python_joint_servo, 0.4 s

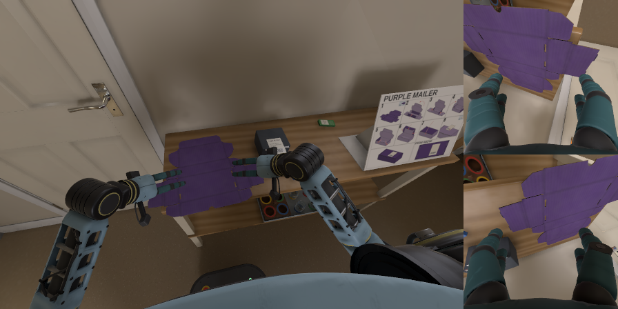R joints -6 25 -13 136 26 -85 -53, 423 -148 921, 50 29 -81, 0 94 34, 112, tips 19 -66 131, 19 66 131, -19 66 131, -19 -66 131. L joints -6 25 -13 136 26 -85 -54, 423 154 920, 50 -30 -81, 0 94 -34, 112, tips 19 66 131, 19 -66 131, -19 -66 131, -19 66 131. Torso joints 731. Base. Head -11 53. Camera 125 -10 1424, 59 -12 -80, -20 -98 0
right.servo_j([-0.112, 0.438, -0.223, 2.378, 0.459, -1.485, -0.932])
right.gripper.move(0.112)
right.move_thumb(0.019, -0.066, 0.131)
right.move_index(0.019, 0.066, 0.131)
right.move_middle(-0.019, 0.066, 0.131)
right.move_ring(-0.019, -0.066, 0.131)
left.servo_j([-0.112, 0.440, -0.222, 2.376, 0.462, -1.482, -0.935])
left.gripper.move(0.112)
left.move_thumb(0.019, 0.066, 0.131)
left.move_index(0.019, -0.066, 0.131)
left.move_middle(-0.019, -0.066, 0.131)
left.move_ring(-0.019, 0.066, 0.131)
torso.move(0.731)
base.move(0.000, 0.000, 0.000)
head.move(-0.201, 0.921)

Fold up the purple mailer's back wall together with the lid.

right.servo_j([-0.114, 0.440, -0.220, 2.379, 0.462, -1.483, -0.934])
left.servo_j([-0.110, 0.439, -0.225, 2.377, 0.458, -1.484, -0.933])
base.move(0.003, 0.016, 0.000)
